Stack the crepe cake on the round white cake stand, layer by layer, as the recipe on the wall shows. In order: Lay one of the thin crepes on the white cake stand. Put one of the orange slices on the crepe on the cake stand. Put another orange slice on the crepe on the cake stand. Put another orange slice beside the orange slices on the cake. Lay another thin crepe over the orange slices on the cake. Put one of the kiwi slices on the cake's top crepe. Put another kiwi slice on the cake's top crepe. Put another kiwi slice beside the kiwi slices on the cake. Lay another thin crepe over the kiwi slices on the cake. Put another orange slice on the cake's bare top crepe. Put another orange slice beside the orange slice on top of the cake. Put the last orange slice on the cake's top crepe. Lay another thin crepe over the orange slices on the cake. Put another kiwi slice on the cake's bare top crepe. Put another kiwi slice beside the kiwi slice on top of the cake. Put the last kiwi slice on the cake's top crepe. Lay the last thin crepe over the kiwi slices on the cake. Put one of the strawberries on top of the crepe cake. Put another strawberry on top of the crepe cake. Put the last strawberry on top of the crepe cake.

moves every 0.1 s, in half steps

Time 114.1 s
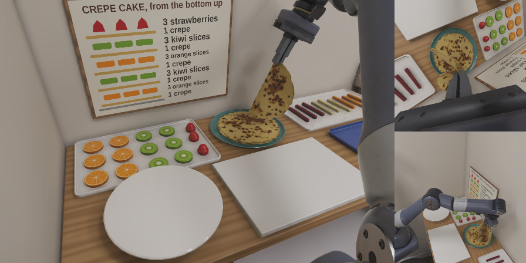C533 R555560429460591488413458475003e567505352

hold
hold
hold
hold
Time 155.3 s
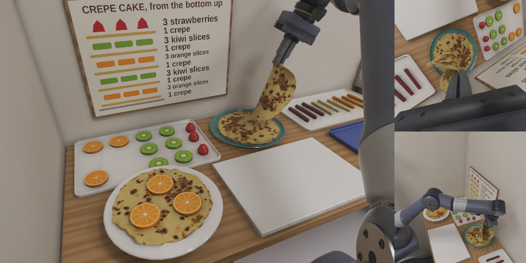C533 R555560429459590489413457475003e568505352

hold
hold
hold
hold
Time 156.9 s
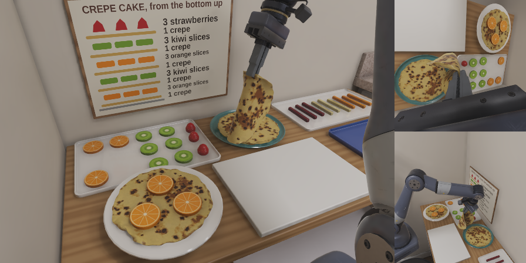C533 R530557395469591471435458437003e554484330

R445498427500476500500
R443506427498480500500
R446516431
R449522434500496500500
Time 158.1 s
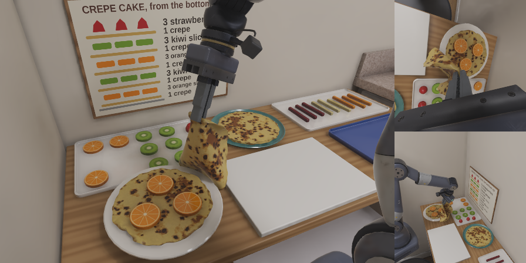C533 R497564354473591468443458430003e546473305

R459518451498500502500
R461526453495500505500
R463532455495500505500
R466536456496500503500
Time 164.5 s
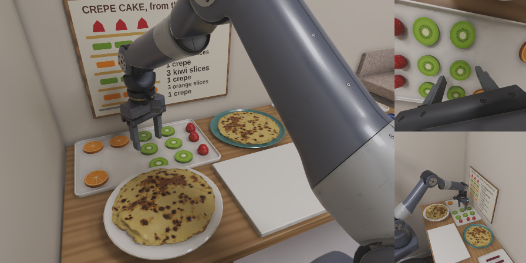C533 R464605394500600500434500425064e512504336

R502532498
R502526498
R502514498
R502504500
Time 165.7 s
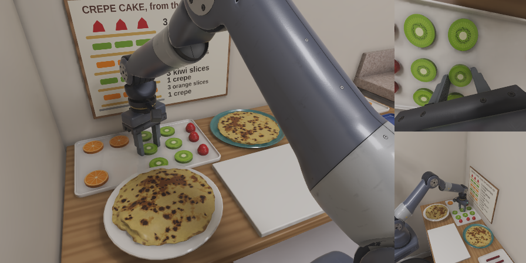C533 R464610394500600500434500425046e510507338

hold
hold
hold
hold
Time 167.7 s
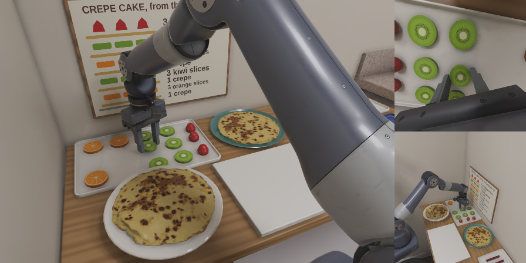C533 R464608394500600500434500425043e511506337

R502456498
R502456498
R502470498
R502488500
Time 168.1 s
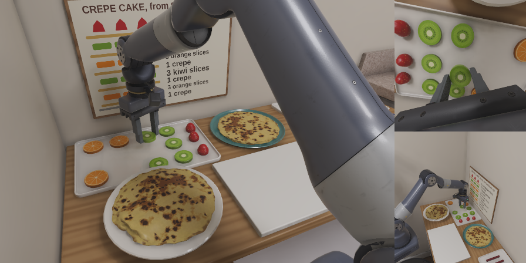C533 R464599394500600500434500425043e513502335

hold
hold
R507490475
R509480448
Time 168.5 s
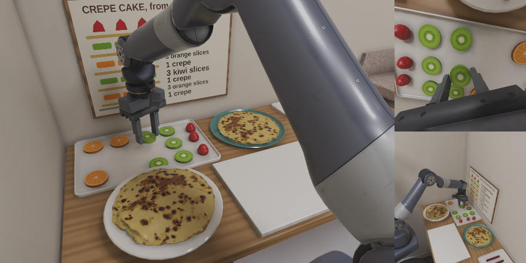C533 R465598390500600500434500425043e513501334

R512468426
R516466411
R517466401
R518472399
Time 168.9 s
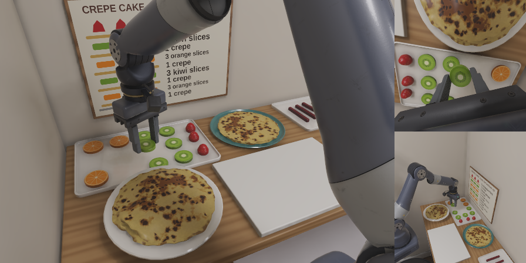C533 R468592373500600500434500425043e518488321

R518482399
R518492397
R518498395
R518500395
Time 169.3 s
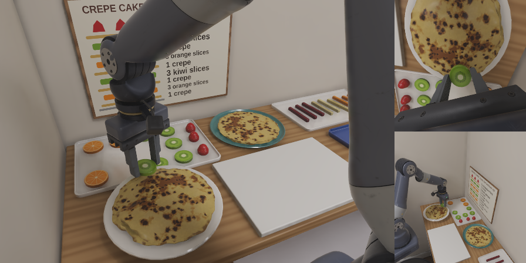C533 R472590348500600500434500425043e524480308

R518500397
R517502401
R514516425
R510530452
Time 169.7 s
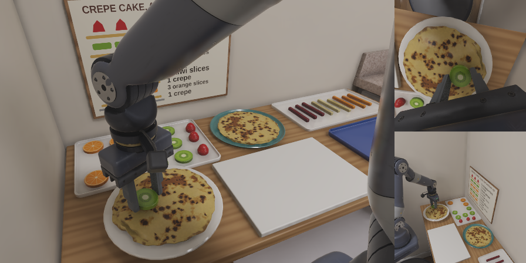C533 R475592329500600500434500425043e529475298

R505530477
R503520492500500500519
R502510500
hold
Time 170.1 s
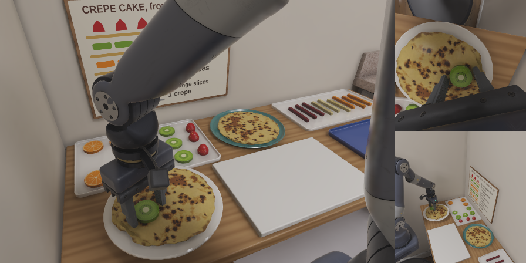C533 R476596327500600500434501425059e527476298

hold
hold
hold
hold
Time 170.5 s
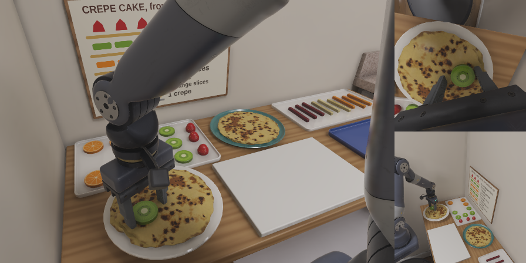C533 R476596327500600500434500425062e527476298

hold
hold
hold
R502480512
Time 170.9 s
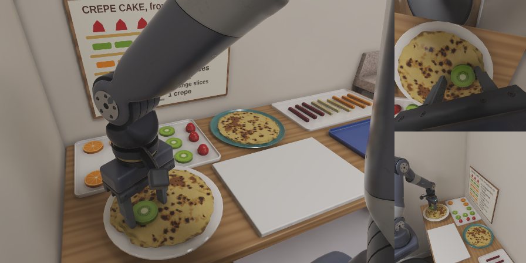C533 R476596327500600500434500425062e527476298

R504460530500500500503
R508466559500498500503
R510484587
R510494604500498500500
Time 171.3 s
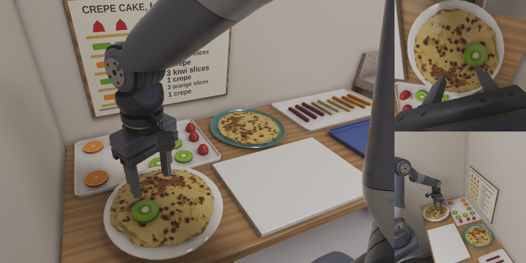C533 R477590339500600500435500424065e529476301

R511498608
R511500608500498500500
R511500608
R511504606502498500500
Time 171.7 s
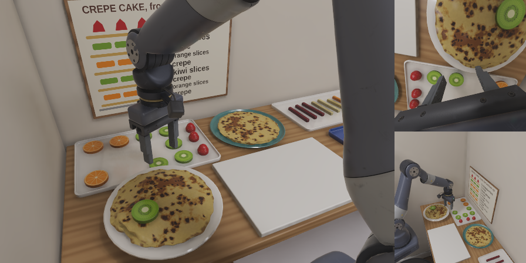C533 R479590366500600499436500423065e526481314

R511510606
R510520604502498500500
R510526600
R511530593500498502500
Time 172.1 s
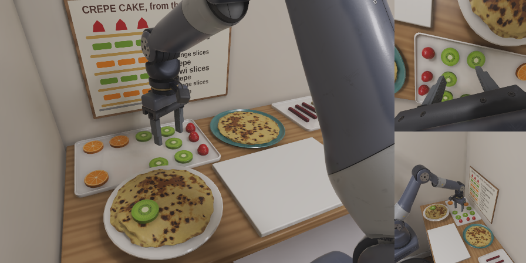C533 R480595389500600500437500422065e523490328

R510530583
R507532562502498500500
R505530538502498500500
R502516518
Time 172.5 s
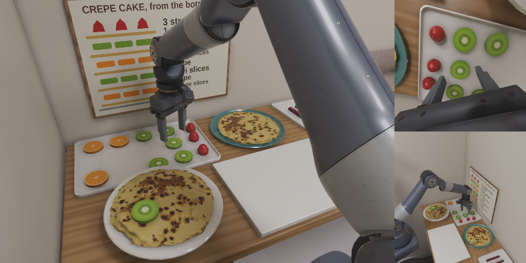C533 R481602401500600500438500421065e521500338

hold
hold
hold
hold
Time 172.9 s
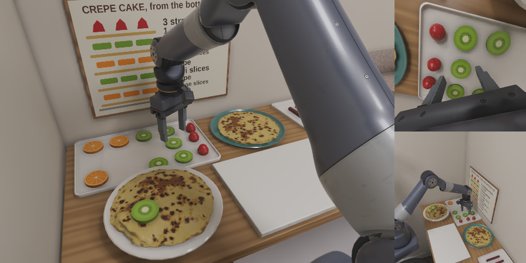C533 R481602401500600500438500421065e521500339

hold
R501498496
hold
hold
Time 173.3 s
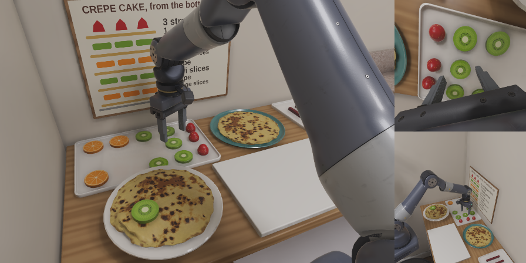C533 R481602401500600500438500421065e521500339

hold
R502508500
R502520500
R502528498
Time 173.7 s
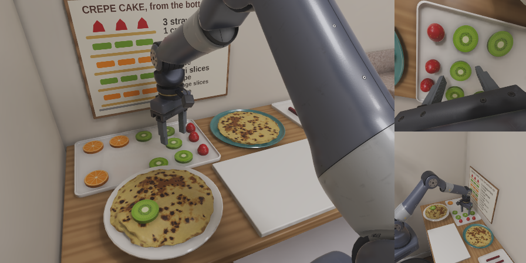C533 R481605401500600500438500421065e520501340

R500530498
R502526498
R502516500
R502506500
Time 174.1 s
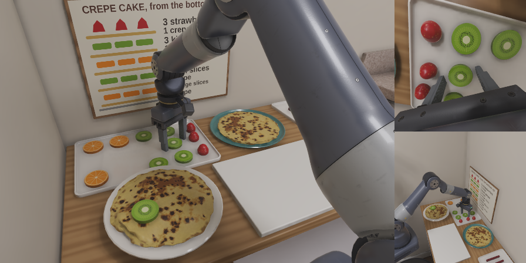C533 R481610401500600500438500421065e519503341

hold
hold
R502498498500500500482
hold
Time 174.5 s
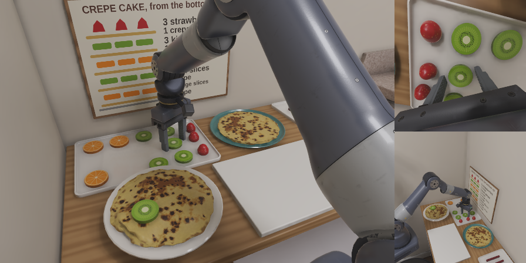C533 R481610401500600500438500421057e519504341

hold
hold
R502498500500500500493
hold
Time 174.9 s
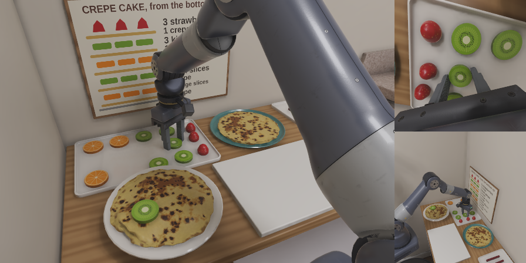C533 R481610401500600500438500421045e519504341

hold
hold
hold
hold
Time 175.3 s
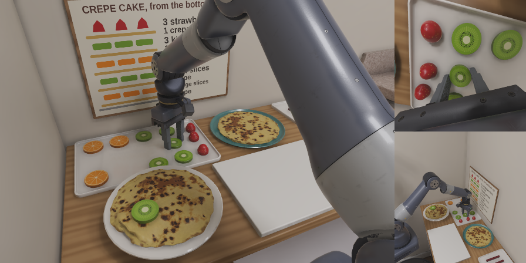C533 R481610401500600500438500421043e519504341

hold
hold
hold
hold
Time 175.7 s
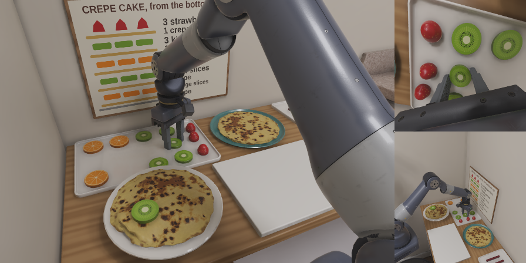C533 R481610401500600500438500421043e519504341

hold
hold
hold
hold
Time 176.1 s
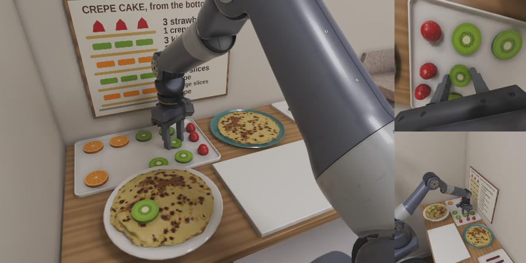C533 R481610401500600500438500421043e519504341

R502482498
R502464498
R502450498
R502448498
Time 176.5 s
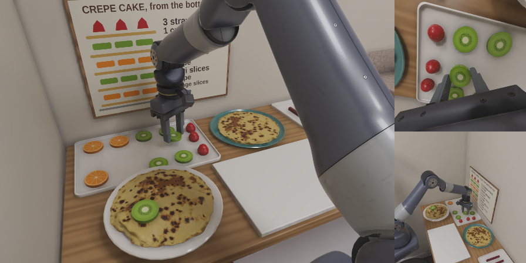C533 R481602401500600500438500421043e520501339

R500464500
hold
hold
hold
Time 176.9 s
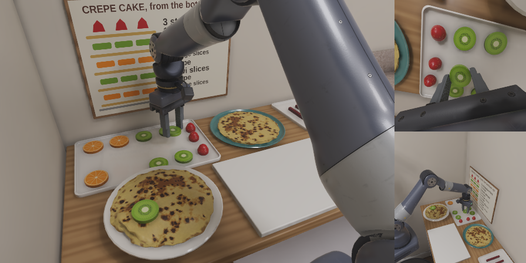C533 R481599401500600500438500421043e521499338

R507490475
R511482448
R516472423
R518468409
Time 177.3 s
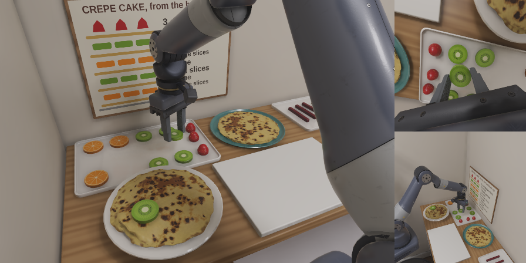C533 R484595388500600500438500421043e523492331

R519468401
R520470398
R520480396
R520490396
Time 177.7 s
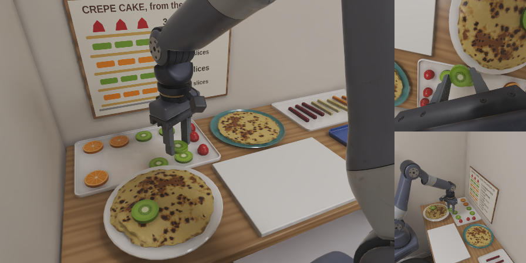C533 R488590366500600501438500421043e530481315

R520494394
R522496394
R522500396
R519504403
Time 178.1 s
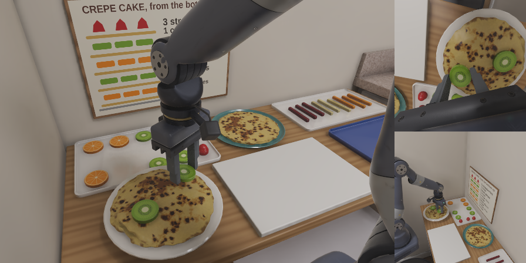C533 R492590343500600501438500421043e536474301

R514518425
R510530452
R505528477
R503518492498500500519
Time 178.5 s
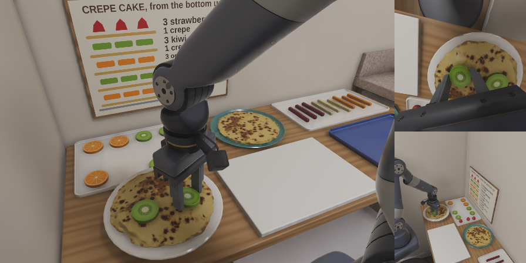C533 R494595334500600500438500421043e537473297

R502510498
R502504500500500500500
hold
hold
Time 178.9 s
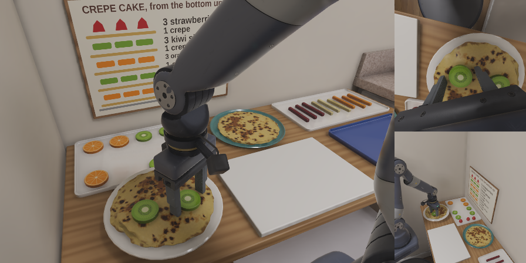C533 R494596334500600500438500421062e536473298

hold
hold
hold
R500500502
